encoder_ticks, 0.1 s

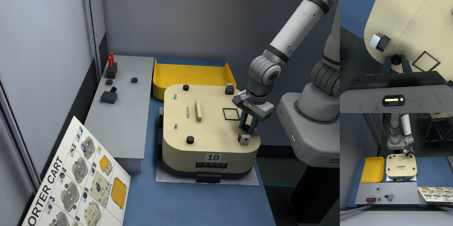R joints -27 12 135 0 33 167, 375 159 156, 0 0 -100, 64 -77 0, 27. Torso joints 577. Base. Camera 664 857 769, -3 -78 -63, -100 -1 6
1743,2181,3584,2050,2428,3944,27,577,0,0,2048

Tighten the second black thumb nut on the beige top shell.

1741,2180,3583,2049,2430,3810,37,577,0,0,2048
